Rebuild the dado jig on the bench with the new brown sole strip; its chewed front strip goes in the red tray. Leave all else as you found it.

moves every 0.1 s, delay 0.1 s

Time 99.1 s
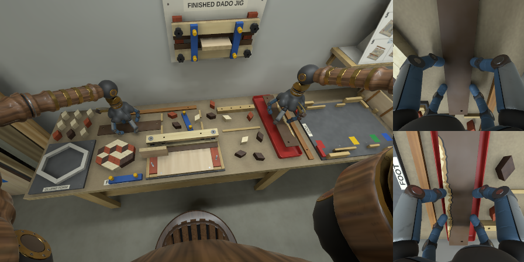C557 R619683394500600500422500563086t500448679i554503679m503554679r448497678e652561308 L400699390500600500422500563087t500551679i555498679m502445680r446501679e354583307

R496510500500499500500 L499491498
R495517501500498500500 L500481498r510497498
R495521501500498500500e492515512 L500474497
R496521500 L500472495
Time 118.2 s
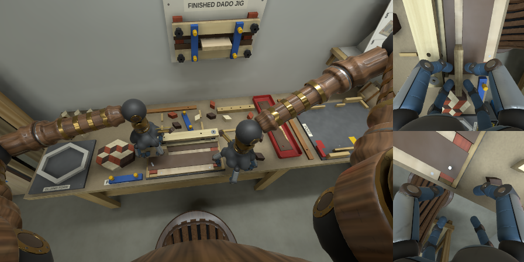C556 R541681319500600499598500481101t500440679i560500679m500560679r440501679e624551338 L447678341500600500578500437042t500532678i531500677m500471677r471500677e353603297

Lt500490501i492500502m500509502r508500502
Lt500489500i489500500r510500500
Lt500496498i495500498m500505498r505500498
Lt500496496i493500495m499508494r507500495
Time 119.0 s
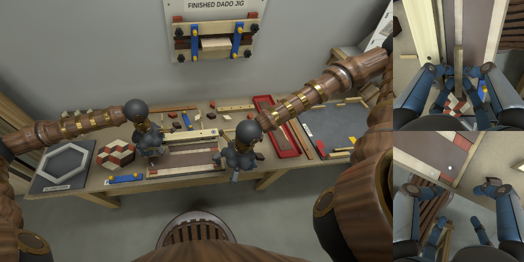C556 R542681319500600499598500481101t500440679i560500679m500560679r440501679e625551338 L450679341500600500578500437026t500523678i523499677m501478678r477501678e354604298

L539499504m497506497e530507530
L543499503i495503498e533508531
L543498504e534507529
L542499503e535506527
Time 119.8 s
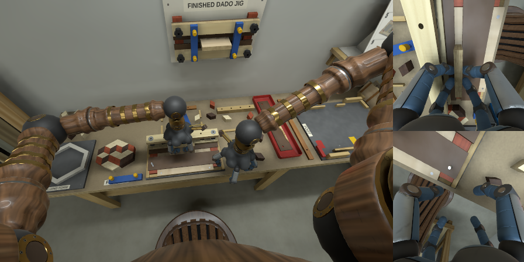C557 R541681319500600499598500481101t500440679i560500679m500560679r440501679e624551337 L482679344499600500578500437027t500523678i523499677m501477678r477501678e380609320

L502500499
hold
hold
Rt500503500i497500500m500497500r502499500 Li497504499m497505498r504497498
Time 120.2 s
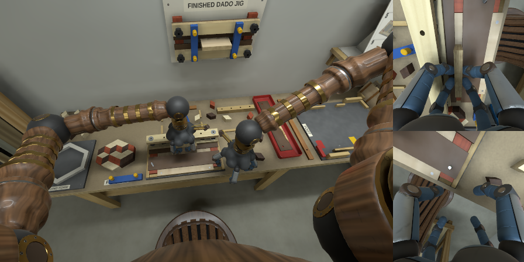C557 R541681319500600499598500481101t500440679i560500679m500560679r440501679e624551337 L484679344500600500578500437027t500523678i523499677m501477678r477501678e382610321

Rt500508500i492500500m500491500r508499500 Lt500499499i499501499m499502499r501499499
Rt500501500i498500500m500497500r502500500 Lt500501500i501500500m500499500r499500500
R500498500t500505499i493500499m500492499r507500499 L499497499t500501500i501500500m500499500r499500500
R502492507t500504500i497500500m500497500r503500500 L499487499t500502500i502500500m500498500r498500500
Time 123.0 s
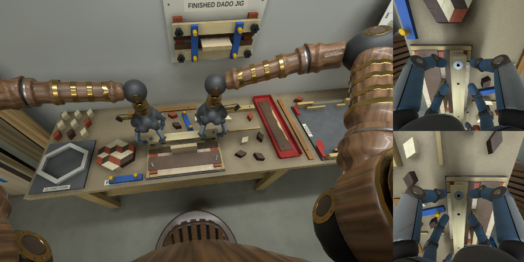C557 R518671364500600499438499422080t500450679i549500679m500550679r450500679e612559346 L447671356500600500422500563080t500549679i550500678m500450679r450500679e358569312

hold
R501499499500501500500
hold
hold
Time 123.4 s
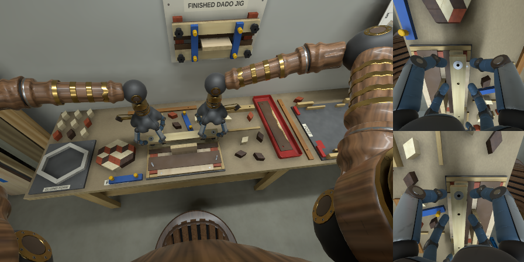C557 R518671364500600499437499422080t500450679i549500679m500550679r450500679e612559346 L447671356500600500422500563080t500549679i550500678m500450679r450500679e357569312

hold
hold
R500500499
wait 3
R501507498500499500500e499505501 L501507499
R502515497e497508502 L501516498500499500500
R502518498 L501518498
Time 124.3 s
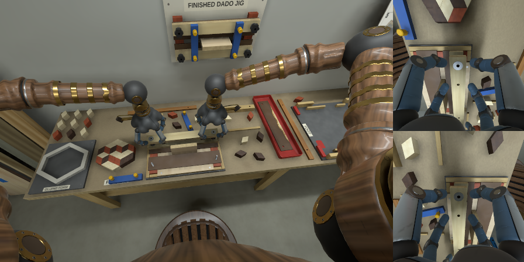C557 R518673364500600499438499422080t500450679i549500679m500550679r450500679e611559347 L447673356500600500422500563080t500549679i550500678m500450679r450500679e357569313

R501515499 L500515499
R500509499 L501509499
L500502499
hold
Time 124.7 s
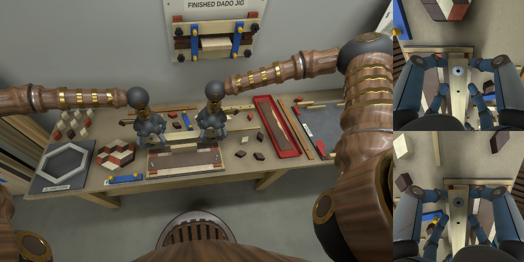C557 R518679364500600499438499422080t500450679i549500679m500550679r450500679e611563347 L447679356500600500422500562080t500549679i550500678m500450679r450500679e358574312

hold
Rt500503500i498500500m500497500r502500500 Lt500496500i498500501m500504500r503500500
Rt500508500i492500500m500492500r508500500 Lt500491500i492500501m500509500r509500500
Rt500512500i489500500m500488500r511500500 Lt500487500i488500500m500513500r513500500
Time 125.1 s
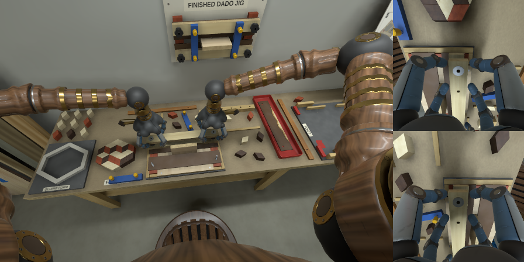C557 R518679364500600499438499422077t500452679i549500679m500549679r451500679e611563347 L447679356500600500422500562076t500547679i549500679m500452679r451500679e358574313

Rt500512500i489500500m500488500r511500500 Lt500487500i487500500m500513500r513500500
Rt500499500i501500500m500496500 Lt500498499i497500499m500504499r502500499
Rt500503498i495499498m499495497r504501498 Lt500495496i492502496m498509495r506499496
Rt500507496i489498495m498489495r508501496 Lt500491494i486502493m498514492r511499494
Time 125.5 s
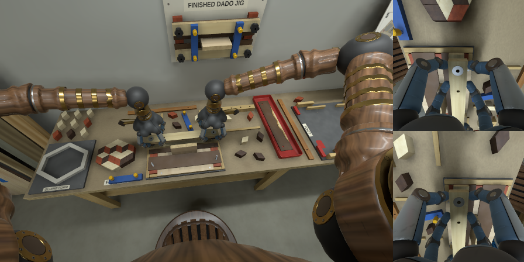C557 R518679364500600499438499422064t500458680i543501679m502542680r459499680e611563347 L447678356500600500422500562064t500541680i543498680m501458681r459501680e358574313

Rt500511496i484498494m498485494r512502495 Lt500489495i485502494m498516493r513498494
R501497499m498486495r512502495 L501497499t500490496i487503495m497514495
R501489498m497487495 L501489499r511497496
R500480497 L500480497i487505496m495513496e500485501
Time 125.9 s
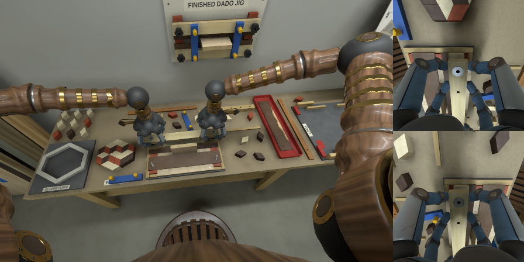C557 R518678364500600499438499421061t500459678i541502678m502540678r460499678e611563347 L447678356500600500422500563060t500540678i541498678m502460678r461502677e358574312

R501476488i487496496r511503496 L501476488e497483498
R502477478 L503478477500500500500
R504485467 L504486467i487506495r510495496
R505494459i488495495m495488495r510504496e506496496 L504495459
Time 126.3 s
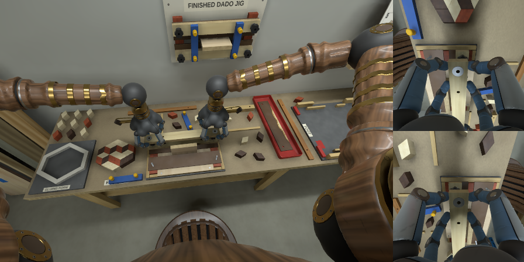C557 R519669358500600499438500421060t500459678i540502678m502540678r461498678e613558345 L448669349500600501422500563060t500540678i541498678m502460678r461502677e356568311

R505499455e505500497 L505499456
R505501456e504502498 L504502457i487507495m494513495
R504509463i488494495r511505496 L504510464499501500500
R503518473 L503518474
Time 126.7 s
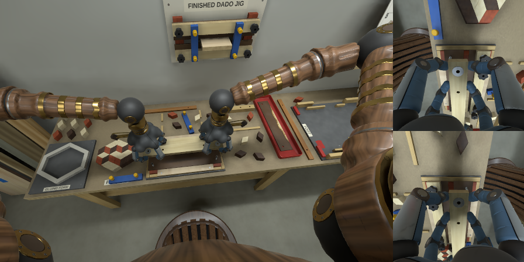C556 R521669339500600500438500422060t500459678i540502678m502540678r460498678e616557344 L449670332500600501422500563060t500540678i541498678m502460678r461501677e353568308

R502522485i488493496r511506496 L502522486i487508495m493513495r510494496
R501520494 L501521495
R500512498 L500512499
Ri488492496m494488496
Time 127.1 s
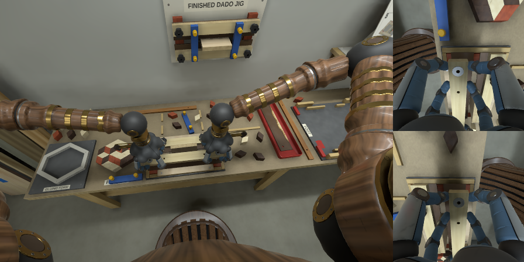C557 R521679334500600499438499422060t500459678i540502678m502540678r460498678e615564345 L450679326500600500423501563060t500540678i541498678m502460678r461501677e353575307

Li487509495r510493496
hold
Ri488491495r511507496
hold
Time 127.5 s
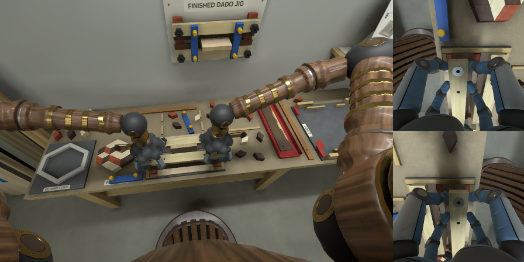C556 R521679334500600499438499422060t500459678i540501678m502540678r460498678e615565345 L450679326500600500423500563060t500540678i541499678m502460678r461501677e353576307

Li487510495m492513495r510492497
L501500500
hold
Rm493488495r511509495 L501499499
Lm491512495r510491496
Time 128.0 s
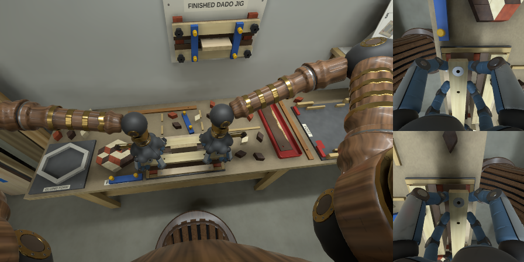C557 R521679334500600499438499422060t500459678i540501678m501540678r460498678e615565345 L450679327500600500423501563060t500540678i541499678m502460678r461501678e353576307

R500499499
R500502499 L500502499
R500507499 L500507499
R500510500 L500509498
R500509500 L500509499500499501500
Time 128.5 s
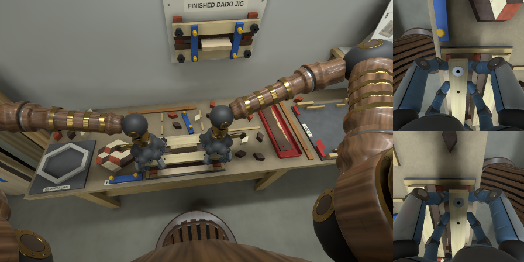C557 R521681334500600499438499422060t500459678i540501678m501540678r460498678e615566345 L450681327501600500423501563061t500540678i541499678m502460678r461501678e353577307

R500506499 L500506499
hold
hold
hold
Rm492488495r511509496
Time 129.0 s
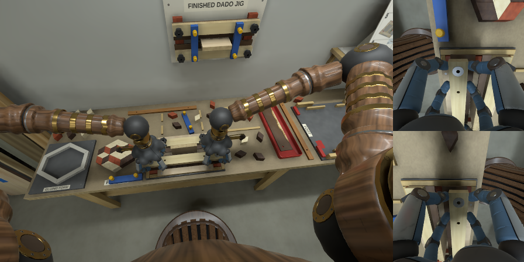C557 R521683334500600499438499422060t500459678i540501678m501540678r460499678e615569345 L450683326500600500422500563061t500540678i541499678m501460678r461501678e354579307

R500500499 L500500499
R500505499 L500505499
R500510499 L501510499
R500512499e498508501 L501512499
R500512498e497507501 L500512499e502506502
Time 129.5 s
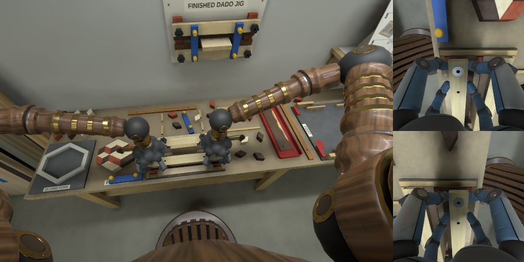C557 R521686334500600499438499422061t500459678i540501678m501540678r460499678e614571345 L450686326500600500422500563061t500540678i541499678m501460678r461501678e354581307

R500510498e497507501 L500511499e501505501
R500507499t501510496m491488496 L500508499e501504501
R500503499
L501500499
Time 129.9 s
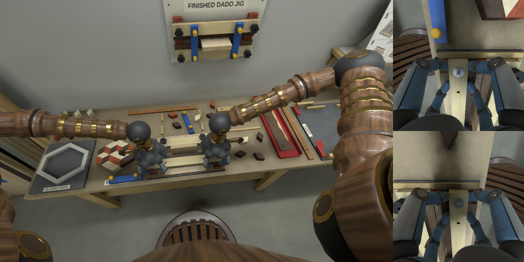C557 R521691334500600499438499422061t500459678i540501678m501540678r460499678e613573345 L450691326500600500422500563061t500540678i541499678m502460678r461501678e355583307

hold
hold
L500499499
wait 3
R500500499t500506498i493496498m496493498r507504498 L501500499500500500500t500494498i492504497m496508498r506496498
Rt500501500i499499500m499499500r501501500 Lt500499500i499501500m499501500r501499500
Rt500499500i501500500m500501500r499500500 Lt500501500i501500500m500499500r499500500
Rt500498500i501499500m499502500r498500500 L501499499t500502500i501501500m499498500r498499500
R501497499t500498500i502499500m499502500r497501500 L500490499t500502500i502501500m499498500r497499500
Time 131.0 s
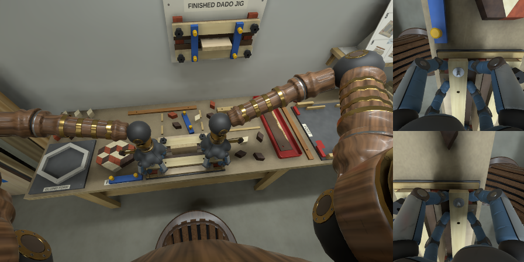C556 R521691334500600499438499422062t500459679i541502678m502541679r460498678e613574345 L450691326500600500422500563063t500541679i542498679m503459678r460502678e355583308

R501492499t500497500i502499500m499503500r497501500 L500479499500498500500t500502500i502501500m499497500r497499500
R500486499i502499500 L500470499500491500500t500502500i502501500r498499500
R500482499 L500468499500482500500t500502500m499498500r498499500
R500479499t500499500i501499500m499502500r499501500 L501474499500468500500t500502500i502501500m499498500r498499501
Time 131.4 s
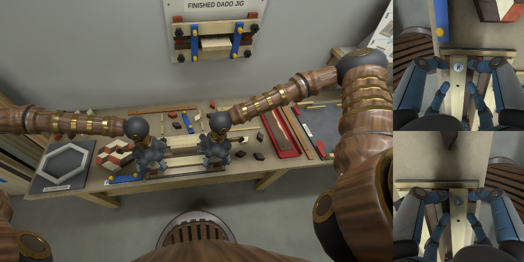C557 R521688334500600499438499422069t500455679i544502678m501544679r456499678e614571345 L450683326500600500419500558068t500544679i544499679m502456678r457501678e353579307

R500478499500498500500i502499500r498501500 L500481501500456500500m498498500r498499501e496511492
R500477500500490500500t500499500 L502487506500450500500t500501500r498500501e498517494
R499478501500481500500 L503492511500449500500e503522497
R496483506500476500500r499500500 L504497514500450500500r499500500e505526498
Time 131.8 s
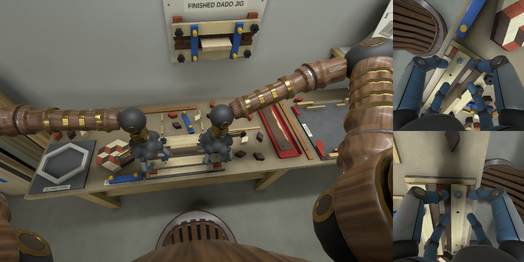C556 R521678334500600499443499418071t500454679i545501678m501545679r455499678e615564345 L450674328500600500400500501072t500546679i546500679m500454678r455500679e351583304

R494489512500474500500r499500500 L504500517500450500500e506526499
R492495517500474500500r499500500 L504501518500450500500e508526500
R490499521500475501500r500500501 L504500518500450500500e511526501
R490501521500474501500 L505500518500450500500e511525501
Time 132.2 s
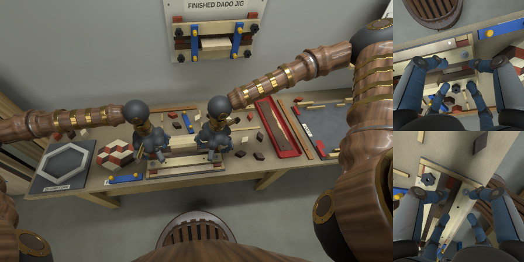C556 R519673339500600499478499402072t500454679i546501678m501546679r454500678e611555347 L452673335500600500427500431073t500546679i546500679m500454678r454500679e354594303

R490500522500474500500 L505500518500450500500e512525501
R490500522500474500500 L505500518501450500500e514525502
R490500522500474501500 L505500517501450500500e515525502
R490500521501475501500 L505500517501450500500e515524502
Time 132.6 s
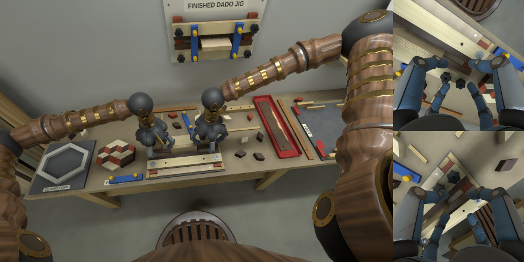C557 R514673349500600499518499402072t500454679i546501678m501546679r454500679e605552349 L454673344500600499496499400073t500546679i546500679m500454678r454500679e358605302

R490500520501476501500 L505500518500450500500e516523502
R491500517500479500500 L505500518500451500500e517523502
R493500514500483500500 L504500516501454501500e516519503
R496500510501488500500 L503500512501463501500e507501507
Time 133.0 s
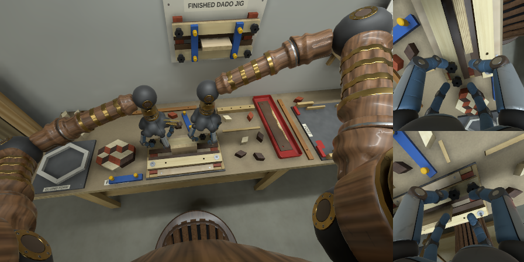C557 R510674358500600498552499414072t500454679i546501678m501546679r454500679e600551351 L456673352501600499566499425073t500546679i546500679m500454678r454500679e365616303

R497500506501492501500 L503500508501475500500e502492508
L501499504501487500500e501495505
R500499500500499500500
hold
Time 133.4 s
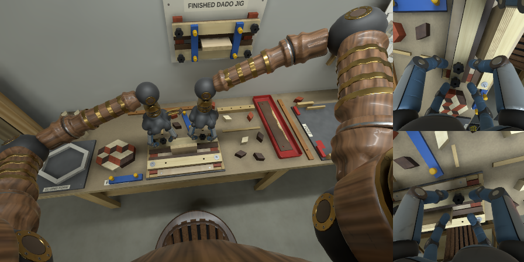C557 R508674362500600499563499422072t500454679i546501678m501546679r454500679e598551352 L457674356500600500591500458073t500546679i546500679m500454678r454500679e367615305

hold
Rt500502500i498499500m499498500r503500499 Lt500497500i497500500m500502500r503500500
R500501498t500508500i493499500m499492500r509500499 L501501499t500492500i492500500m500507500r508500500
R500506498t500511500i489500500m500488500r512500500 L500506499t500488500i488500500m500511500r512500500
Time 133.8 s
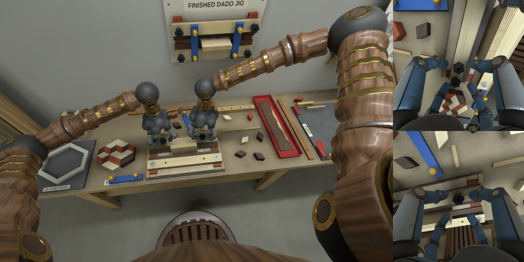C557 R508674362500600499563499422070t500455679i545500678m500545679r455500679e598551352 L457674356500600500591500458070t500544679i545500679m500455678r455500679e367615305

R500511498t500504500i496500500m500497500r503500500 L500511498t500499500i497500500m500504500r503500500
R500516498t500503499i495500499m500494498r505500499 L500516498t500496499i494500498m500505499r506500498
R500518498t500502500i499500500m500498500r502500500 L500518499t500498500i498500500m500501500r502500500
R501517499t500504500i496500500m500496500r504500500e494510503 L499517499i496500500m500504500r504500500
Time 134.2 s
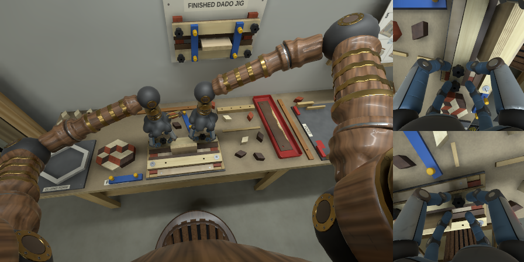C557 R508680362500600499563499422054t500463678i537500678m500537678r463500678e597555353 L457679356500600500591500458056t500537678i537500678m500462678r463500678e367618304

R501514499i497500501m500498501e496510502 L500514499t500498501m500503501
R500508499t500503499i495500499m500495499r505500499e499509501 L501508499t500497499i496500499m500504499r504500499
Rt500501500i499500500m500499500r501500500e498503501 Lt500493497i491500496m500509496r509500496
Rt500502500i497500499m500497499r503500499 L500499499t500499500i500500501m500501500r500500501
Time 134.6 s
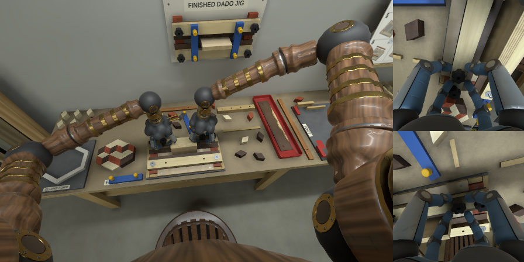C557 R508685362500600499563499422046t500467678i533500678m500533678r467500678e596559353 L457685356500600500591500458048t500533678i533500678m500466678r467500678e368621302

Rt500499501i501500501m500502501r498500501 Lt500502501i502500501
Lr495500502
Rm500502501
Rt500505500i495500500m500495500r505500500 Lt500495500i495500500m500504500r506500500
Rt500511500i489500500m500489500r511500500 Lt500489500i489500500m500510500r512500500
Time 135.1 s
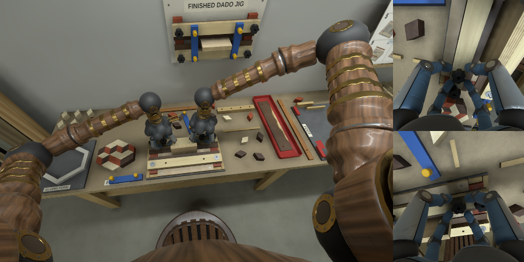C557 R508685362500600499563499422047t500466679i534500679m500534679r466500679e596559354 L457685356500600500591500458047t500534679i533500678m500467678r467500679e368621302

Rt500512500i488500500m500488500r512500500 Lt500488500i489500500m500511500r512500500
Rt500512500i487500500m500488500r512500500 Lt500489500i488500500m500512500r512500500
Rt500502498i496500497m500496497r503500497 Lt500499499i498500499m500501499r502500498
Rt500505496i492500494m500491494r508500495 Lt500496497i493500496m500506496r508500495
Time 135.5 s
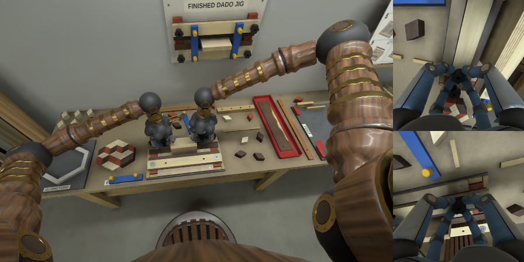C557 R508685362500600499563499422030t500476680i525500681m500526681r475500680e596559354 L457685356500600500591500458030t500524680i525500680m500474680r475500680e368621302

Rt500508493i487500490m500486490r513500491 Lt500492494i487500492m500512492r513500491
Rt500509494i486500492m501486492 Lt500490494i485500491m500515492r516500491
R501494499t500509495r513501493 L500494499m500514493r515500492
R501484499i488500494m501487494 L500484498
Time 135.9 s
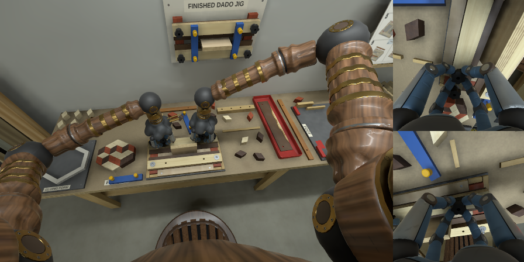C557 R508685362500600499563499422029t500476678i524500678m499524678r476499678e596559353 L457685356500600500591500458029t500523678i524500679m500475678r476500678e368621302

R503477494501496500500 L499477493500498500500i486500493e496491504
R509476485500488500500i488499494r512501494 L496476483500495500500
R517482473500479500500 L490482470500491500500e486499486
R524490462500469500500 L486491458500486500500e477492479
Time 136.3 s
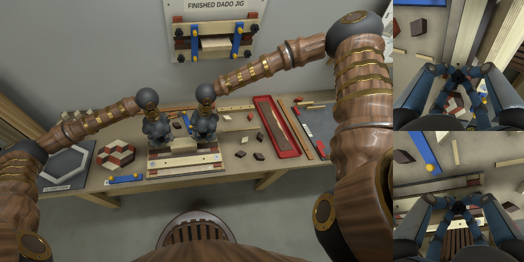C557 R510677359500600499569499428029t500476678i524500678m500525678r476499678e599552352 L456677353500600500592500461029t500523678i524500678m500475678r476500678e366618301

R528497455500464500500 L483498450499484500500e475494472
R529499454499463500500 L482500449499484500500e478505465
R524503462499470500500 L486503458499486500500e485511467
R515509476499481500500 L491508473499491500500
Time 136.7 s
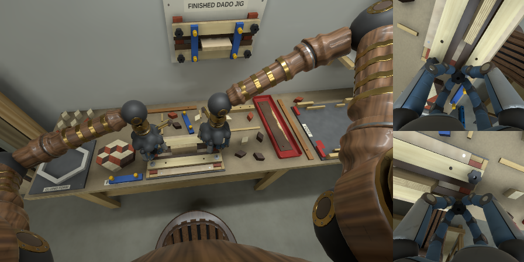C556 R521674341500600500596500471029t500476678i525500678m500524678r476499678e607545347 L449675333501600501598500482029t500523678i524500678m500475678r476500678e355618289

R508510489499490500500 L496510487499496501500
R503505496 L499506495
hold
L500499499
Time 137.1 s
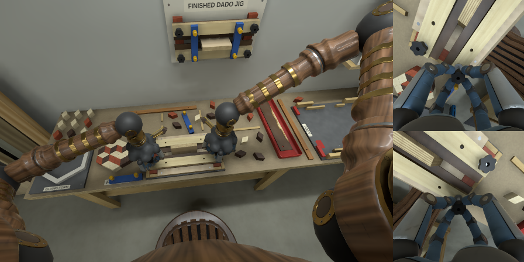C556 R525678335500600499600500490029t500476678i525500678m500524678r476499678e609546347 L446678326500600500600500491029t500523678i524500678m500475678r476500678e353621282

hold
hold
R500506499 L501505499
R500513499 L502511499
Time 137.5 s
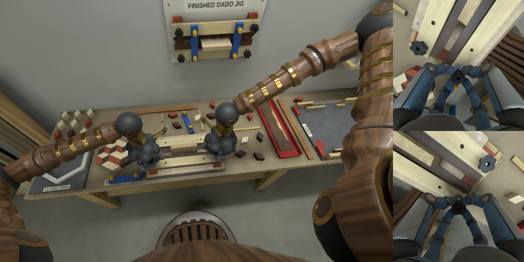C556 R525677335500600499599500490029t500476678i525500678m500524678r476499678e609546347 L446678326500600500600500491029t500523678i524500678m500475678r476500678e353620282

R500513498 L501511499
R500509499 L500509498
R500505499
L500501499
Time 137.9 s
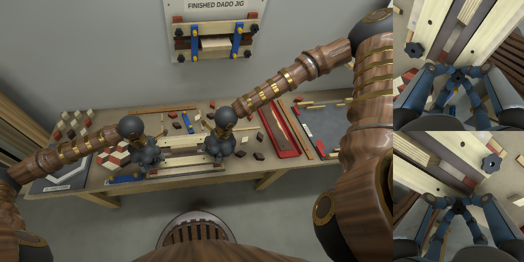C557 R525683334500600499599500490029t500476678i525500678m500524678r476499678e608551347 L446682326500600500600500491029t500523678i524500678m500475678r476500678e353622280

hold
Rm502487494 Lt500492496m500514493r514501493
hold
R500501499 L501501499
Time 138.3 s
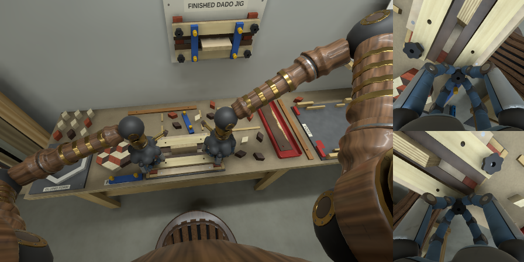C556 R525683334500600499599500490029t500476678i525500678m500525678r476499678e608551348 L446683326500600500600500491029t500523678i524500678m500475678r476500678e353623280

R500503499501503500500 L501503499500503500500
R500503499501522500500 L500503499500522500500e494484510
R500501499500542500500e513521495 L500501499500542500500
R501501499500551500500t500508496m500486493 L501501499500551500500
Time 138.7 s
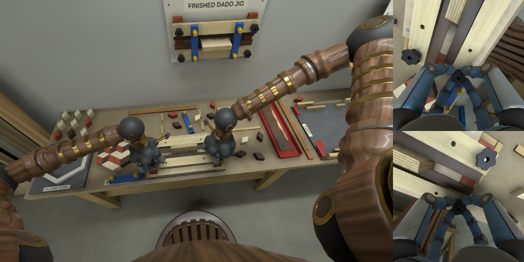C556 R525684335500600500595500468029t500476678i525499678m501525678r477500678e610554348 L446683326500600500595500469029t500524678i524500678m500475678r476501678e352620282

R501501499500552500500 L501501499500552500500e493463521
R501501499500552500500 L501500499500552500500
R500501499500553499500 L501501499499553500500
R500501499500553499500 L501501499499553500500e498464520
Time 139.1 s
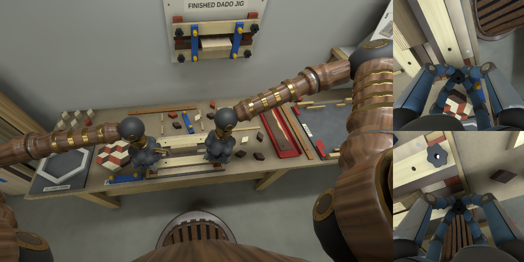C556 R525684335500600499544499410029t500476678i525499678m501524678r476500678e617565344 L446684326500600501545501411029t500523678i524499678m499475678r476501679e349604291

R500501499500553500500 L501500499500552499500i487502493m502514493r515499493
R501501498500552500500i487501494m499487493r511499494 L501500499500552500500e502465519
R501501498500552499500 L501501499500553500500
R500501498500553499500 L501501499500553500500
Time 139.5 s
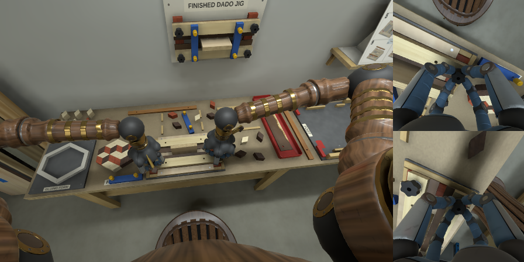C556 R525684335500600499467499406029t500476678i525499678m501524678r476499678e624579338 L446684326500600501468500405029t500524678i524500678m499476678r476501679e349588299

R500501498500553499500e507531487 L501500499500552500500e507468517
R500501498500552500500 L501500499499552500500
R500501498500552500500 L501501499499552500500e511468518
R500500498500553499500 L501500499500552500500
